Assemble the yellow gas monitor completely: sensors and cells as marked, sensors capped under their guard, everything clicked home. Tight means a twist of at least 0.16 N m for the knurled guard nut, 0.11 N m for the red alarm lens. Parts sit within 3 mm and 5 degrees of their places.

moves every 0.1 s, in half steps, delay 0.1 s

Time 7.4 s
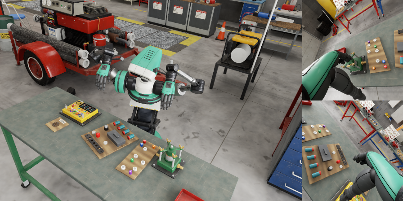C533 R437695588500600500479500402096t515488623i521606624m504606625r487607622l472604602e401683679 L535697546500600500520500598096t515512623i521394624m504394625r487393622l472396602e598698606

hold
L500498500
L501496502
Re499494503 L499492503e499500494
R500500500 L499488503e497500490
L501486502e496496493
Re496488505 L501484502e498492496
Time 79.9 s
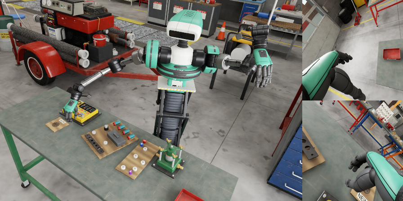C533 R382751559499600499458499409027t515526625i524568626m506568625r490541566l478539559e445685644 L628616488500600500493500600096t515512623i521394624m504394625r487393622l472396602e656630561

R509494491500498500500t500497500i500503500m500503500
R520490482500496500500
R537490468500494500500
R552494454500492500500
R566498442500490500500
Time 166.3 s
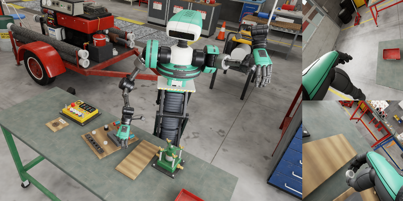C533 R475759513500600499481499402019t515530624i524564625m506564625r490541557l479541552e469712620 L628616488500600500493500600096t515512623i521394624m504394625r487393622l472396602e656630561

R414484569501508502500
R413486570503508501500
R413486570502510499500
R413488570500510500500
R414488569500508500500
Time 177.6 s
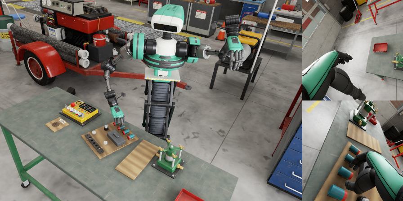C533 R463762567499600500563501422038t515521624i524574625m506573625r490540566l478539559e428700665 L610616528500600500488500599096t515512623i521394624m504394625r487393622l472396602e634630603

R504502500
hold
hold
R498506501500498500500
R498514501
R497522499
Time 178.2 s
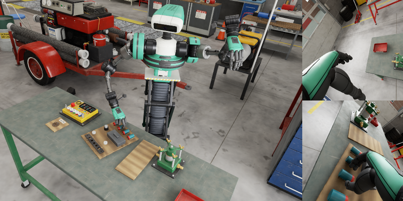C533 R464764566500600500564500424038t515521624i524574625m506573625r490540566l478539559e430701664 L610616528500600500488500599096t515512623i521394624m504394625r487393622l472396602e634630603

R498524501t500503500i500498500m500497500
R501520502t500508500i500492500m500491500
R500514500t500512500i500489500m500488500
R500506500498500501500i500489500m500494500
R500502500t500499500i500495500m500499500
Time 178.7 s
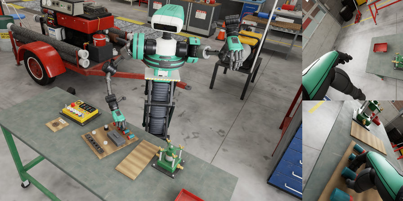C533 R464769566500600500565500424023t515528625i524565625m506565626r490540566l478539559e431702663 L610616528500600500488500599096t515512623i521394624m504394625r487393622l472396602e634630603

Rt501504499i500500499m500497499
Rt501510497i499498499m500494498r500500498l500500498
Rt502516495i499495498m500493497r500500497
Rm499493497l501500497
R500498500t501515496i499493498m499492497r500500497
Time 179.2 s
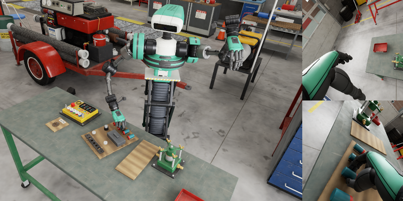C533 R464769566499600499565500424021t515529624i524565625m507564626r490540564l478539558e431702664 L610616528500600500488500599096t515512623i521394624m504394625r487393622l472396602e634630603

R500486500r500500497l501501498
R496472502500504500500l501500498
R483462511500522500500r500500497l500500498
R467462523500540500500
R454466532500556500500r499500497l500500498e509494568
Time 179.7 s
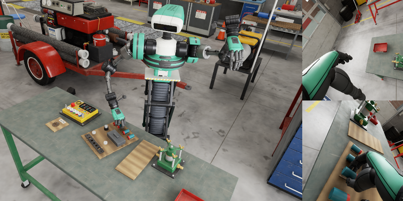C533 R463765567499600499559500419021t515529624i523565625m506564625r491540560l479540555e429701666 L610616528500600500488500599096t515512623i521394624m504394625r487393622l472396602e634630603

R445470537500566500500e529508575
R441474539500572500500r500501498l500501498e549520574
R441480539501574502500
R441482539501574502500
R441484539501572502500r499501499l500501499
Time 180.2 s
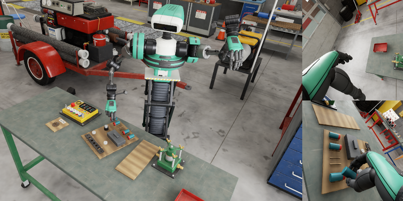C533 R447757577500600499497499400021t515528624i523564625m506564625r491541557l479541552e442704688 L610616529500600500488500599096t515512623i521394624m504394625r487393622l472396602e634629603

R441486539500572500500
R441488539500572500500
R441488539501574502500t500515496r500502499
R441490539503574501500
R443490538502572499500
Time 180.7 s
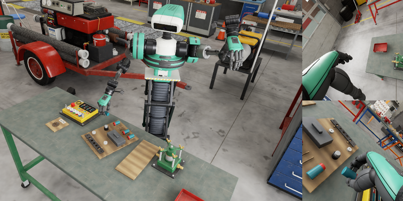C533 R432753586500600499441499419021t515528624i523564625m506564625r490542556l478542551e457711692 L610616528500600500488500599096t515512623i521394624m504394625r487393622l472396602e634630603

R445492537502572499500e526520477
R445494537501572502500e504514473
R442494536501572502500e500514466
R442496536502572499500e495514462
R442498536502572499500e490512456
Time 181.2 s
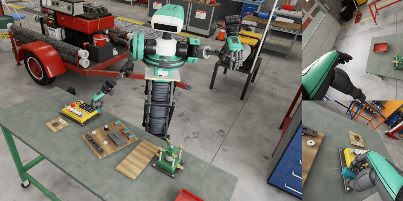C533 R417751596499600499404499473021t514528624i523564625m506564625r490543556l478542551e463716686 L610616528500600500488500599096t515512623i521394624m504394625r487393622l472396602e634630603

R443502538502572499500e493514449
R445502537502572499500e499516444
R451506531502564499500e499512444
R460512524502552499500
R473516517503538501500
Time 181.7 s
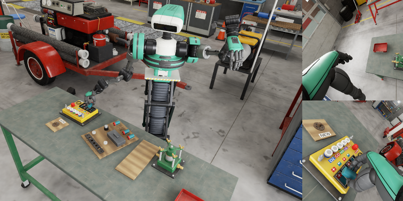C533 R400752607500600499408500540021t514528624i523564625m506564625r490543556l478542551e462720671 L610616528500600500488500599096t515512623i521394624m504394625r487393622l472396602e634629603

R484518513501524502500
R492512507500512500500
hold
hold
hold
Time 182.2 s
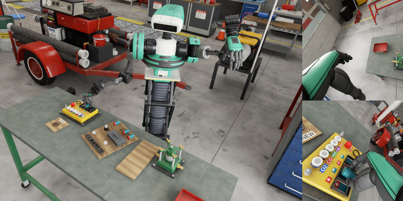C533 R397755609500600499416500554021t514528624i523564625m506564625r490543556l478542551e463720668 L610616528500600500488500599096t515512623i521394624m504394625r487393622l472396602e634630603

R502504499498498501500
R502510499
R500514500498498501500
R500512500
R500512500
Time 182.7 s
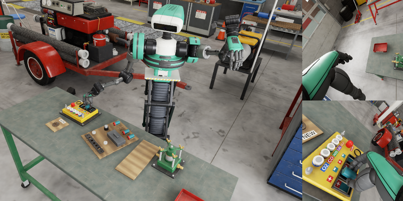C533 R397757609499600498415500553021t514528624i523564625m506564625r490543556l478542551e463720669 L610616528500600500488500599096t515512623i521394624m504394625r487393622l472396602e634630603

R500510500
R500506500
hold
R499502498
hold
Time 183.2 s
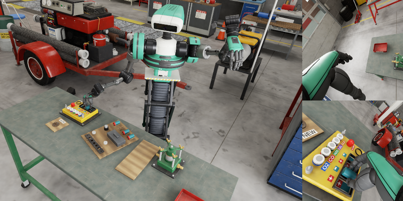C533 R397758609499600498415500553021t514528624i523564625m506564625r490543556l478542551e464721669 L610616528500600500488500599096t515512623i521394624m504394625r487393622l472396602e634630603

R499502498
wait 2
R499500498t501508498i500497499m500496499
R499498498t500501500i500500501m500499500
Rt500499500i500501500m500501500
R499498498t500499500i500502500m500502500
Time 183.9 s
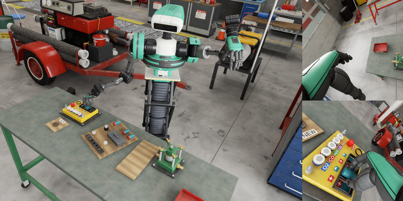C533 R397758608499600498415500553023t514527625i524565626m506564625r490543556l478542551e464721669 L610616528500600500488500599096t515512623i521394624m504394625r487393622l472396602e634630603

Rt500498500i500502500m500503500
Rt500498500i500503500m500503500
R500498500t500497500m500503500
R500494500i500502500m500503500r500499504l500499501
R500484500t501499500l501498505
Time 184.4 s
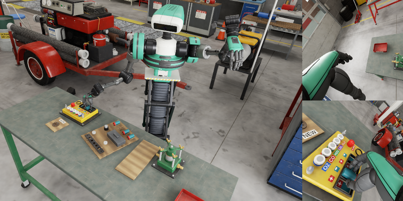C533 R397758608499600498415500553029t514524625i523568625m506568625r490543556l478542551e464721669 L610616528500600500488500599096t515512623i521394624m504394625r487393622l472396602e634630603

R498474501i500501500r500498507l500499504
R494472506r500500504l500499503
R489478513i500501500r500501503l500500502
R482490521r500500502
R478500526r500500502l501500502
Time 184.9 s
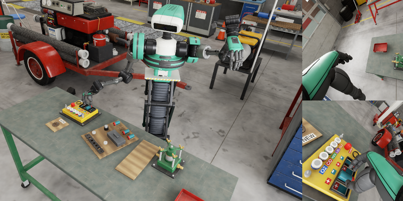C533 R395752610499600498415500553031t515523625i524569625m506570625r490542563l478540556e462720670 L610616528500600500488500599096t515512623i521394624m504394625r487393622l472396602e634630603

R484508517
R495514507r500499501l500500502
R500516500r500499501e497500504
R499516498e497500504
R499520498r500499501e498500501
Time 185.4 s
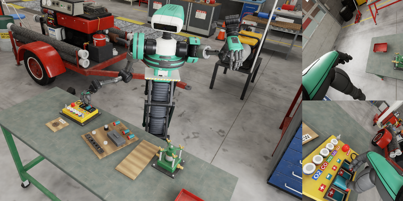C533 R392754613499600498415500553031t514524624i524570625m506570625r490541565l478540559e462720671 L610616528500600500488500599096t515512623i521394624m504394625r487393622l472396602e634630603

R497522499l501499501
R497522499
R497526499t503501500
R499526498
hold
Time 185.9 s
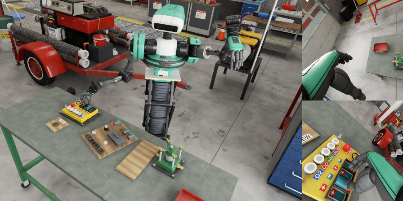C533 R392755612499600496415501553032t513523624i524570625m506570625r490540566l479539560e462720671 L611616529499600500488500599096t515512623i521394624m504394625r487393622l472396602e634630603

R497526499t504501501
Rt505500501
R498524501
R499514503t506501502
R500504504t506497502i500504500m500504500
R501492502504498503500t506496502
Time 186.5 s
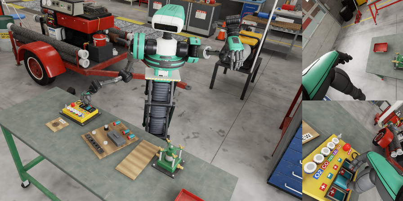C533 R392755613500600497415501553032t515524625i524570625m506571625r490540566l479539560e462720672 L610616529499600500488500599096t515512623i521394624m504394625r487393622l472396602e634630603

R503482496504494503500i500503500
R511480492501478502500t499498499m500501500
R523484488501458502500t496500499
R531490486501442502500
R533494482500432500500e497478570
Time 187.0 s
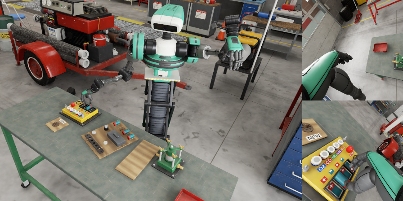C533 R396752610499600499404499527038t516520625i524573625m506574626r490540566l479539560e462718679 L610616528500600500488500599096t515512623i521394624m504394625r487393622l472396602e634630603

R535498481500428500500e492472573
R534500479500428500500e489468567
R534502479500428500500e485464560
R534500479500428500500e479458557
R534500479500428500500e471454552
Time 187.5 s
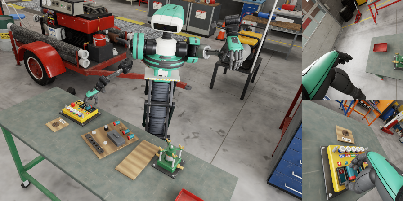C533 R406752605499600499407499462038t515520625i524573625m506574626r490540566l479539560e458709696 L610616528500600500488500599096t515512623i521394624m504394625r487393622l472396602e634629603

R534502479500428500500e463452545
R534502479499428498500e452448537
R534502479499428498500e443442529
R534502479500428500500e437436518
R534504479500428500500e441446505
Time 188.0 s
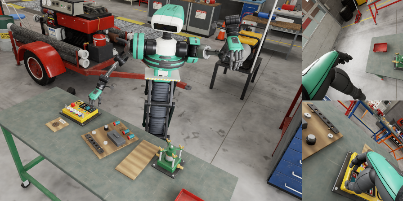C533 R416753600499600500451499413038t515520625i524573625m506574626r490540566l479539560e445695705 L610616528500600500488500599096t515512623i521394624m504394625r487393622l472396602e634630603

R534504479499428498500e459470492
R533506477499428498500e474494482
R533504477499428498500e468492474
R533504477500428500500e452478467
R533504477500428500500e443472458
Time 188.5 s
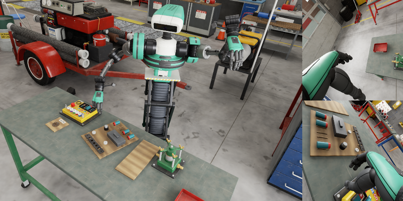C533 R425754594499600499515500401038t515520625i524573625m506574626r490540566l479539560e434689700 L610616528500600500488500599096t515512623i521394624m504394625r487393622l472396602e634630603

R535504477501428497500e447478449
R543508474501432497500e455488442
R553508467500442500500
R568516458500464500500
R584520453
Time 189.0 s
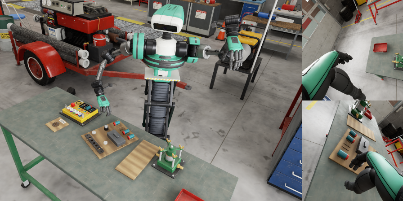C533 R439757586499600500564500423038t515520625i524573625m506574626r490540566l479539560e423687684 L609616528500600500488500599096t515512623i521394624m504394625r487393622l472396602e634630603

R582522454
R569522460
R548522472
R530520484
R514512492
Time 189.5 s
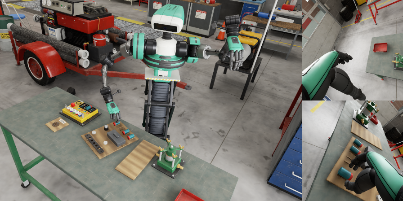C533 R454763578499600500564501423038t515520625i524573625m506574626r490540566l479539560e424692675 L610616528500600500488500599096t515512623i521394624m504394625r487393622l472396602e634630603

hold
hold
hold
R499506503
R499514503499498498500
R499522503
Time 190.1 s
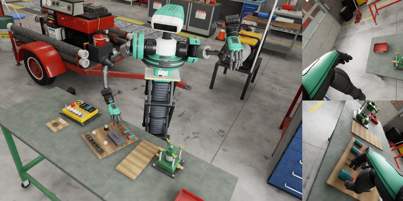C533 R455764578499600500564500423038t515520625i524573625m506574626r490540566l479539560e424693674 L610616528500600500488500599096t515512623i521394624m504394625r487393622l472396602e634630603

R501524502t500504500i500497500m500497500
R500520500t500510500i500491500m500491500
R499512498t500512500i500488500m500488500
R500506500t500504499i500498499m500498499
Rt500508498i500497499m500498499r500501498l500501498
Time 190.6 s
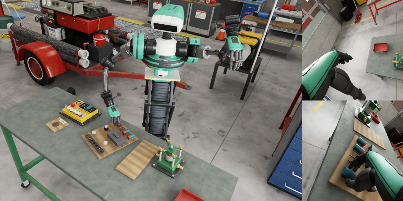C533 R455769578500600499565499424023t515528625i524565626m506565626r490540566l479539560e426695674 L610616528500600500488500599096t515512623i521394624m504394625r487393622l472396602e634630603

Rt501513495i499496498m500496497r500500497l500500497
Rt501514496i499493499m500494498l501500497
Rm500494498r500500497l501500497
Ri499493498r500500497
R500498500l500500498
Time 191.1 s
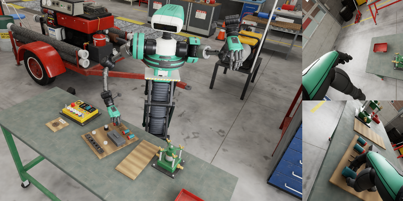C533 R455769578500600499565499424021t515530624i524566625m506566625r490540562l479539556e426695674 L610616528500600500488500599096t515512623i521394624m504394625r487393622l472396602e634630603

R500486500r500500497l500500498
R496472502500506500500
R481466510500522500500r500501497l500501498
R464468522500542500500
R450470529500558500500
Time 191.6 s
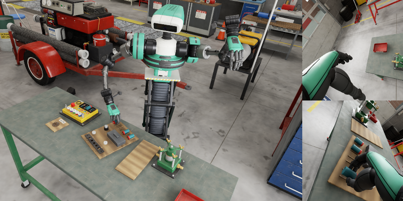C533 R452764579500600499556499417021t515530624i523565625m506566625r491540558l479540553e425692680 L610616528500600500488500599096t515512623i521394624m504394625r487393622l472396602e634630603

R443472533501566502500r499501498l500501499
R439474535501572502500
R438476536500574500500
R436478537500574500500
R438480536501572502500r500502499l500501499
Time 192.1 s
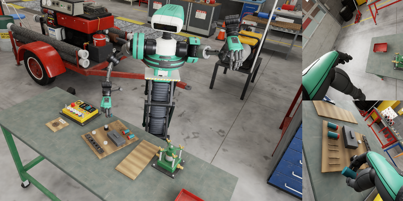C533 R436757588501600499496499400021t515530624i523565625m506566625r490541556l478541552e441697698 L610616528500600500488500599096t515512623i521394624m504394625r487393622l472396602e634630603

R439482535501572502500
R438484533501572502500
R438484533501572502500
R441486534502574499500
R441486534502574499500
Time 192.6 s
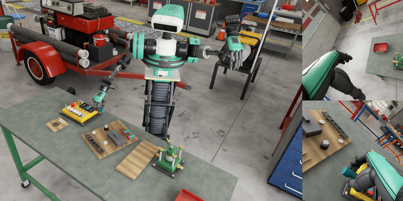C533 R419752597500600499435499424021t515530624i523565625m506566625r490543556l478542551e459708699 L610616528500600500488500599096t515512623i521394624m504394625r487393622l472396602e634630603

R441488534503572501500e523530467
R440490532501572502500e501520468
R438492533500572500500e498522458
R440494532500572500500e502526444
R440496532502572499500e502526436
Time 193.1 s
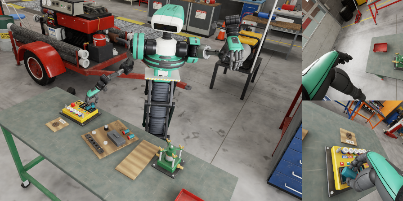C533 R403749607500600498402499481021t515530624i523565625m506566625r490543556l478542551e462715689 L610616528500600500488500599096t515512623i521394624m504394625r487393622l472396602e634630603

R442498531502572499500e494522430
R442504531502572499500e488518431
R449510528501564502500e492516431
R457516521501552502500e497514436
R471522513502536499500
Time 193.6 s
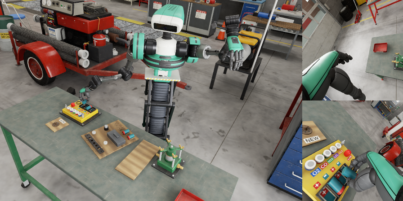C533 R387750615499600498409500542021t515530624i523565625m506566625r490543556l478542551e462719672 L610616528500600500488500599096t515512623i521394624m504394625r487393622l472396602e634630603

R484524509502522499500
R493514504
R500504500500502500500
R502500499
hold
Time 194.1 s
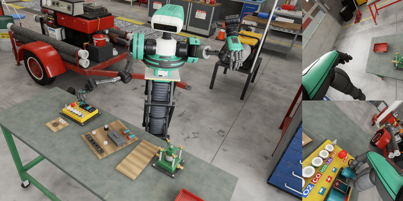C533 R384754617499600499416500554021t515530624i523565625m506566625r490543556l478542551e461720669 L610616528500600500488500599096t515512623i521394624m504394625r487393622l472396602e634630603

hold
R500506500498500501500
R498512501495500503500
R499514503
R501514502
R500512500
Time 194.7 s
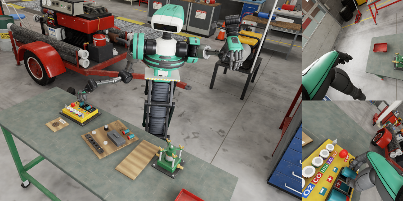C533 R384757617498600497416500554021t515530624i523565625m506566625r490543556l478542551e463720670 L610616528500600500488500599096t515512623i521394624m504394625r487393622l472396602e634630603

R500510500
R500506500
hold
R501502497
R498502496
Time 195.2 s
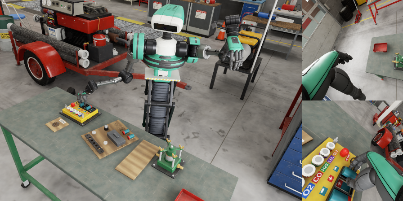C533 R384759617498600497416500554021t515530624i523565625m506565625r490543556l478542551e463720670 L610616528500600500488500599096t515512623i521394624m504394625r487393622l472396602e634630603

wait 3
Rt501507498i500497499m500497499
R499498498t501500500i500499500m500499500
Rt500499500i500501500m500501500
Rt500498500i500502500m500502500
R501498497t500498500i500503500m500503500
hold
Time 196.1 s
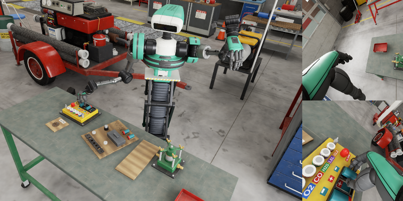C533 R384758617498600497416500554026t515527624i524568625m506568625r490543556l478542551e463720669 L610616528500600500488500599096t515512623i521394624m504394625r487393622l472396602e634630603

R500498500
R498494501t500498500r500498502l500499502
R498484501r500499504l500499503
R498474501t500498500r500498507l501498506
R495472507m500501500r500499506l501499503
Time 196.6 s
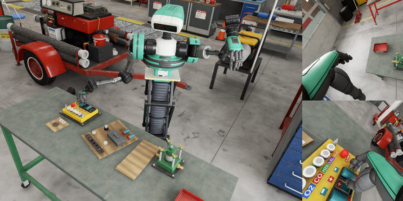C533 R384755617498600497416500554029t515525624i524569625m506569625r490541559l478541554e462720669 L610616528500600500488500599096t515512623i521394624m504394625r487393622l472396602e634630603

R489478513r500500504
R482490521i500501500r500500502l500500502
R478500526r500500502
R483510518r500500502
R492514507r500500502l500500502
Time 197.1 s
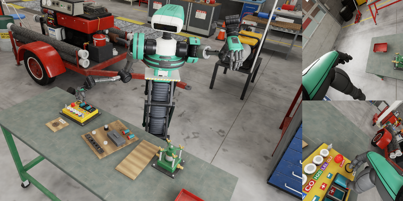C533 R380753621498600497416500554031t515524624i524570625m506570625r490541564l478540557e461720670 L610616528500600500488500599096t515512623i521394624m504394625r487393622l472396602e634630603

R500516500r500499501
R502518499
R501522497l501499501
R498524496t501499501e498498505
R496524497
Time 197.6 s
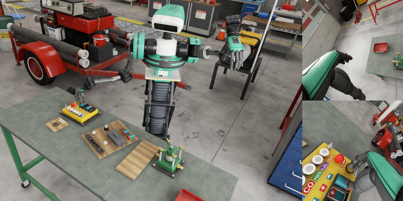C533 R379755621498600496416500554031t514524624i524570625m506570625r490540566l479539559e461720670 L610616529499600500488500599096t515512623i521394624m504394625r487393622l472396602e634630603

R498526501
hold
Rt503502500
Rt504502500
R497524504t504503500
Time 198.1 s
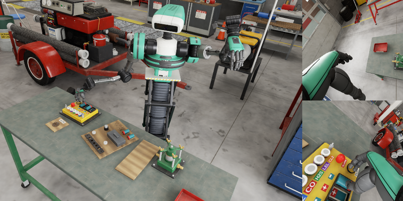C533 R379756620499600496416501554034t513522624i524570625m506570625r490540566l479539560e460719671 L611616529499600500488500599096t515512623i521394624m504394625r487393622l472396602e634630603

hold
R499522503t505504501
R500512504t505505501
R501502506t505501501i500504501m500505501
R500490504t504493500i500510500m500510500
